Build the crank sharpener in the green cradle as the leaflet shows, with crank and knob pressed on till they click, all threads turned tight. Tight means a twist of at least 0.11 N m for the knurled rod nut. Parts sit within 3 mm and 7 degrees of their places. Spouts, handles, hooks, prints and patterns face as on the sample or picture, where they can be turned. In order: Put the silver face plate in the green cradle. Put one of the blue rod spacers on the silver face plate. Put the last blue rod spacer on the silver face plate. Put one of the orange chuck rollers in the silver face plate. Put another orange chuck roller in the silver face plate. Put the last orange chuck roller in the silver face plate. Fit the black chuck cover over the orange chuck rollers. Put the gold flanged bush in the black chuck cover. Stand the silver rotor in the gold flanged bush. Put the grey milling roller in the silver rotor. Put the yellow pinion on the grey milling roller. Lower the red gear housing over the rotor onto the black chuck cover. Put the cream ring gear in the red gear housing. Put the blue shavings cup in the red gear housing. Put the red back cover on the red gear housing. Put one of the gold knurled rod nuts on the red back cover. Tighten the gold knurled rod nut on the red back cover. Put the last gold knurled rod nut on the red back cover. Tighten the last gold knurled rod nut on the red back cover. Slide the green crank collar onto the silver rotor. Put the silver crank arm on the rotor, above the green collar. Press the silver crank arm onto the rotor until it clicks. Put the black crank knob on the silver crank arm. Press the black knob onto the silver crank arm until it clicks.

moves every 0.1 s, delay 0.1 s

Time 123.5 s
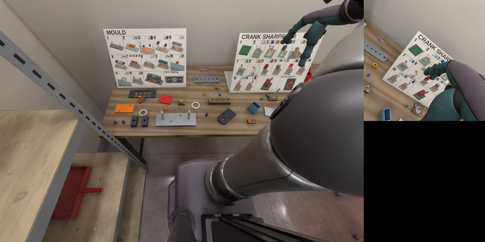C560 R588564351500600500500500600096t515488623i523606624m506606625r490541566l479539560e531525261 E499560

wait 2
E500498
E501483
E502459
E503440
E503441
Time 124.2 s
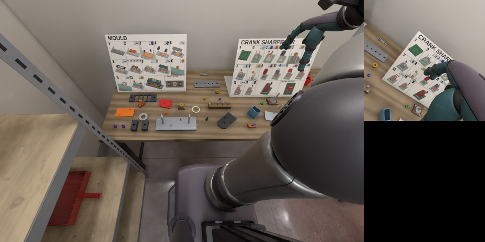C557 R588564350500600500500500600096t515488623i523606624m506606625r490541566l479539560e531526260 E499557

hold
hold
hold
hold
hold
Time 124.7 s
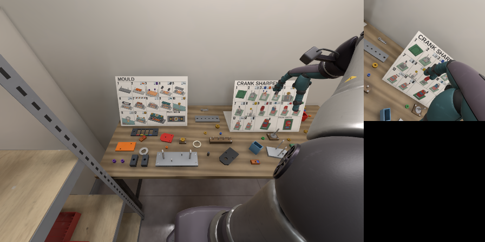C545 R589568346500600500501500600096t515488623i523606624m506606625r490541566l479539560e531530257 E500545

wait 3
R500500500501500500500
R500500502502499501500
R500500504503499502500
R500500506505499503500
R500500508507499503500
R501500510510498504500
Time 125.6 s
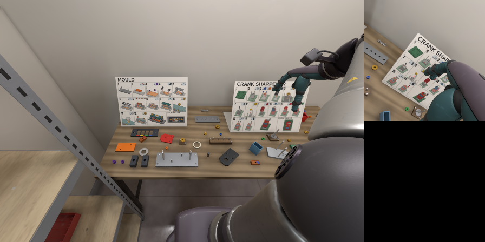C545 R589569347499600503500498600096t515488623i523606624m506606625r490541566l479539560e532530257 E500545

R501499512512498505500
R503498514514499506500
R504496515516500506500
R507494516518501506500
R510493516520502506500
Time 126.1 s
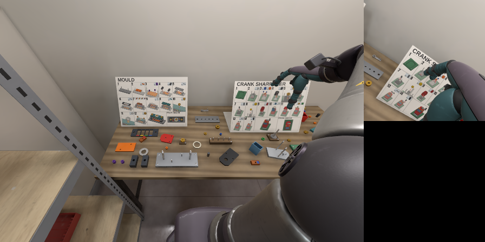C545 R589568353492598518499482598096t515488623i523606624m506606625r490541566l479539560e533530257 E500545

R514492516521504507500
R519491515523506507500
R525489513523509507500
R531489510524512507500
R538489507524515507500
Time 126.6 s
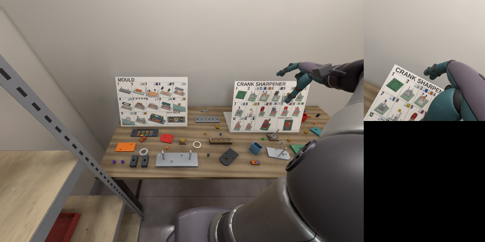C545 R595565360486588545507455589096t515488623i523606624m506606625r490541566l479539560e535530257 E500545

R545491502524518507500
R552494496523522507500
R559498489521526508500
R564503482519529508500
R568510474517531510500
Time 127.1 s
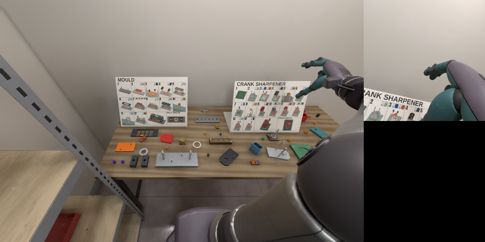C545 R612560362493568573531432566096t515488623i523606624m506606625r490541566l479539560e538530258 E500545

R571519465515534511500e508501505
R572528456512536513500
R569537448508537514500
R565546441504538515500
R560554438498538514500
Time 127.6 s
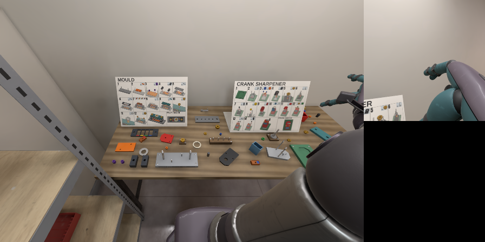C545 R640567349520553582564429530096t515488623i523606624m506606625r490541566l479539560e541530260 E500545

R552560441490535513500
R541561450481529511500
R530559462473521509500
R518554474469512508500
R509549484467505509500e513503509
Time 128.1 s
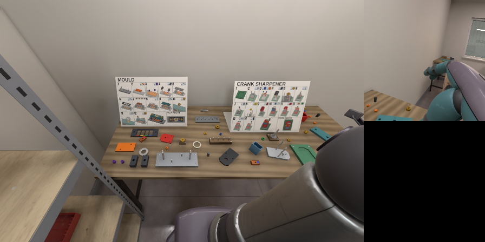C545 R661590327543568559582443505096t515488623i523606624m506606625r490541566l479539560e546531262 E500545

R500547490468499510500
R493544496469493512500
R487542500471488513500e513503507
R482538503474485513500e513503508
R477535507477482514500e511503510
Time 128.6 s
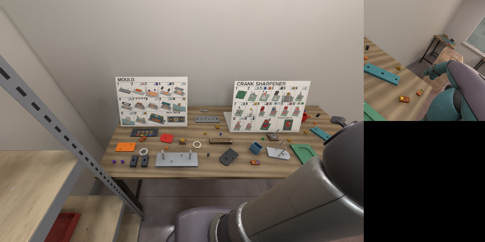C545 R662609321532592525589462527096t515488623i523606624m506606625r490541566l479539560e551532265 E500545

R474531512480479513500e511503509
R472527514483476513500e511503508
R470523516486474512500e511503508
R470518518490473511500e510503507
R470515519492473510500e509504507
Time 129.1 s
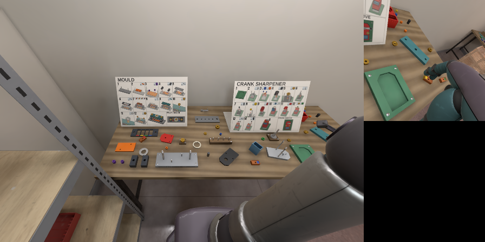C545 R651622325510599504581489557096t515488623i523606624m506606625r490541566l479539560e556533268 E500545

R471511520495474508500e509504506
R472508520497475507500e508503506
R474505519499476506500e508503506
R476502518501477505500e507503506
R478501517502479504500e506503505
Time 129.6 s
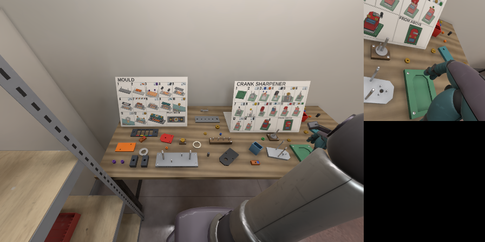C545 R640627332499600498557503582096t515488623i523606624m506606625r490541566l479539560e559534271 E500545

R481499516503481504500e506503504
R483498514503483503500e505502504
R486498512503485502500e505502503
R488498509503488501500e503501503
R491498507503491501500
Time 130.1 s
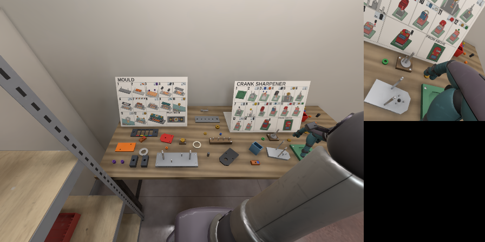C545 R632627339494600500534502594096t515488623i523606624m506606625r490541566l479539560e561535272 E500545

R493498505502494501500
hold
hold
R499500500500499500500
hold
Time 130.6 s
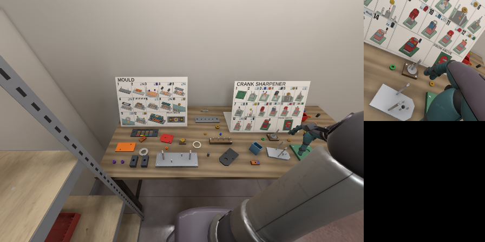C545 R630627341493600502526500597096t515488623i523606624m506606625r490541566l479539560e562536273 E500545

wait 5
R499498499
hold
hold
hold
R500500499
